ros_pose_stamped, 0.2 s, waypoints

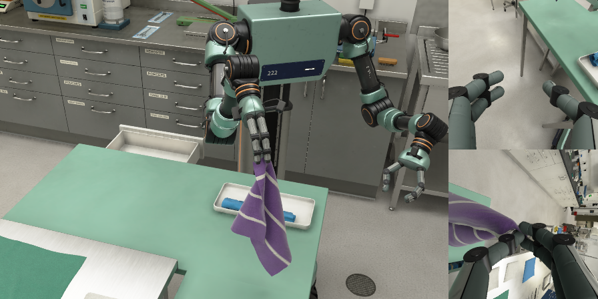R 688 -304 1276, 82 -3 -58, 57 -13 81, 0, tips 0 -7 145, 12 2 147, -12 2 146. L 583 177 1001, 46 -65 -61, -82 -58 0, 51, tips 0 35 146, 12 -34 147, -12 -34 147. Base. Camera 1533 -622 1884, -81 22 -55, 26 97 1
right_pose: {position: {x: 0.6881, y: -0.3041, z: 1.2756}, orientation: {x: 0.672, y: 0.582, z: 0.337, w: 0.312}}
right_gripper: {position: 0.0000}
right_thumb: {thumb_x: 0.0000, thumb_y: -0.0071, thumb_z: 0.1446}
right_index: {index_x: 0.0115, index_y: 0.0021, index_z: 0.1466}
right_middle: {middle_x: -0.0115, middle_y: 0.0023, middle_z: 0.1457}
left_pose: {position: {x: 0.5828, y: 0.1765, z: 1.0013}, orientation: {x: 0.798, y: -0.412, z: 0.390, w: 0.203}}
left_gripper: {position: 0.0514}
left_thumb: {thumb_x: 0.0000, thumb_y: 0.0348, thumb_z: 0.1458}
left_index: {index_x: 0.0115, index_y: -0.0338, index_z: 0.1471}
left_middle: {middle_x: -0.0115, middle_y: -0.0336, middle_z: 0.1470}
base: {forward: 0.0000, left: 0.0000, turn_left: 0.000}

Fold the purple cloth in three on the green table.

right_pose: {position: {x: 0.6898, y: -0.3028, z: 1.2922}, orientation: {x: 0.641, y: 0.598, z: 0.346, w: 0.334}}
right_thumb: {thumb_x: 0.0000, thumb_y: 0.0169, thumb_z: 0.1303}
right_index: {index_x: 0.0115, index_y: -0.0178, index_z: 0.1352}
right_middle: {middle_x: -0.0115, middle_y: -0.0153, middle_z: 0.1361}
left_pose: {position: {x: 0.5834, y: 0.1767, z: 1.0010}, orientation: {x: 0.798, y: -0.415, z: 0.386, w: 0.204}}
left_thumb: {thumb_x: 0.0000, thumb_y: 0.0349, thumb_z: 0.1458}
left_index: {index_x: 0.0115, index_y: -0.0339, index_z: 0.1470}
left_middle: {middle_x: -0.0115, middle_y: -0.0337, middle_z: 0.1470}
base: {forward: -0.0005, left: -0.0001, turn_left: 0.000}
